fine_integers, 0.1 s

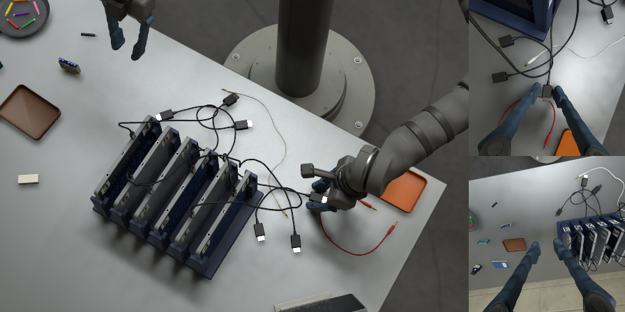R 530 -218 1097, 25 -4 -97, 16 99 0, 30. L 612 228 868, 2 -34 -94, -100 -7 0, 29. Camera 1143 287 2444, -33 -15 -93, -37 93 -2
52994,-21767,109669,2324,28794,-247,3000,61205,22846,86792,21039,-19604,3717,2940

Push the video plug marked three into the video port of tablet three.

52997,-21757,109669,2321,28795,-247,3000,61205,22846,87192,21042,-19602,3715,2940
